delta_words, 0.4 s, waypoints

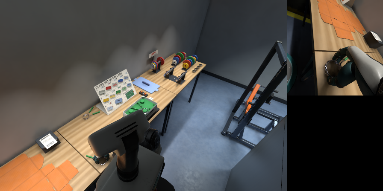R -238 1082 514, 0 100 -5, -96 -2 -29, 52, tips 15 13 124, 24 80 125, 6 80 125, -10 40 61, -21 40 55. Base. Camera 1099, 4 65 76, 100 -5 0

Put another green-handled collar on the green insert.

R up 21 tipaway 0 close 15t502531493i498483498m500484496r500501497l500500498 B500500500
